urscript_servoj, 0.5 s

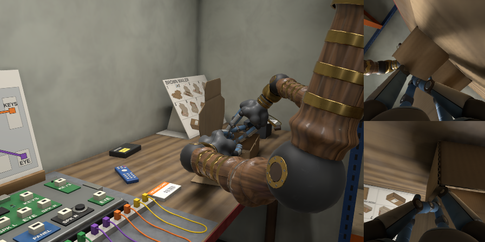R joints -48 30 81 90 3 -76 -118, 772 -245 55, 56 25 -79, 5 94 33, 0, tips 0 35 150, 31 7 189, -1 45 192, -32 4 190. L joints 68 12 -90 80 97 -47 -95, 641 -68 69, 39 -91 -17, -4 17 -99, 0, tips 0 -28 160, 32 -5 189, -1 -37 190, -33 -3 190. Torso joints 445. Base. Camera -68 725 401, 75 -62 -22, -63 -78 1
servoj([-0.8336, 0.5236, 1.4126, 1.5772, 0.0483, -1.3213, -2.0667]) # right
rq_move(255) # right
set_thumb([0.000, 0.035, 0.150]) # right
set_index([0.031, 0.007, 0.189]) # right
set_middle([-0.001, 0.045, 0.192]) # right
set_ring([-0.032, 0.004, 0.190]) # right
servoj([1.1895, 0.2049, -1.5625, 1.4014, 1.6942, -0.8153, -1.6582]) # left
rq_move(255) # left
set_thumb([0.000, -0.028, 0.160]) # left
set_index([0.032, -0.005, 0.189]) # left
set_middle([-0.001, -0.037, 0.190]) # left
set_ring([-0.033, -0.003, 0.190]) # left
set_torso([0.445])
set_base([0.000, 0.000, 0.0000])

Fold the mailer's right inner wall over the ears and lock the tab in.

servoj([-0.8712, 0.5057, 1.4219, 1.6053, 0.0571, -1.3005, -2.0549]) # right
set_thumb([0.000, 0.029, 0.154]) # right
set_index([0.016, -0.009, 0.184]) # right
set_middle([-0.001, 0.036, 0.191]) # right
servoj([1.1709, 0.1885, -1.5316, 1.3618, 1.7391, -0.8301, -1.7146]) # left
set_thumb([0.000, -0.031, 0.158]) # left
set_index([0.037, 0.004, 0.191]) # left
set_middle([-0.001, -0.034, 0.190]) # left
set_ring([-0.035, 0.016, 0.189]) # left
set_torso([0.443])
